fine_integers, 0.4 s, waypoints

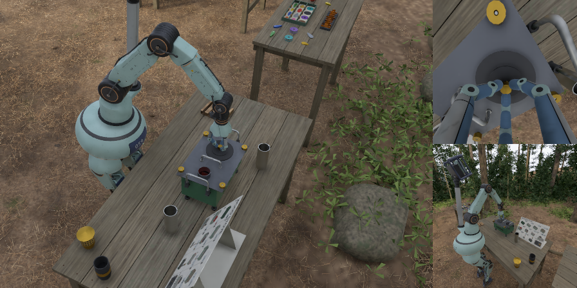R 459 69 208, -1 1 -100, 93 37 0, 16, tips 0 -13 146, 14 9 146, -15 11 146. Base. Camera 953 -1168 1575, -27 65 -71, 90 42 5
45941,6912,20810,-17568,-25938,-41,1606,0,-1284,14608,1350,933,14642,-1516,1117,14627,0,0,0

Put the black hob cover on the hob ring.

45977,6912,20827,-17536,-26016,104,5473,0,-4182,14615,3512,2096,14650,-3764,2195,14629,1,10,0
